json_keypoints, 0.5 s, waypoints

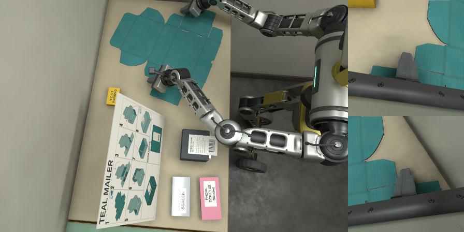R 621 -387 16, 66 -10 -74, -15 -99 0, 0. L 681 15 17, 66 -10 -74, -15 -99 0, 0. Base. Camera 485 426 1011, 5 -27 -96, -97 -23 1
{"right": {"points": [541.4, -374.5, 104.8, 622.6, -376.9, 15.9, 619.5, -396.7, 15.9]}, "left": {"points": [601.7, 26.5, 105.9, 679.8, 4.9, 16.7, 682.7, 24.7, 16.8]}, "base": [0.0, 0.0, 0.000]}

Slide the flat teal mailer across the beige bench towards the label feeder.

{"right": {"points": [542.2, -374.9, 105.6, 622.6, -376.4, 15.9, 619.5, -397.1, 15.9]}, "left": {"points": [602.2, 27.3, 107.2, 679.6, 5.2, 17.5, 682.6, 25.9, 17.5]}, "base": [-70.2, 0.0, -0.002]}
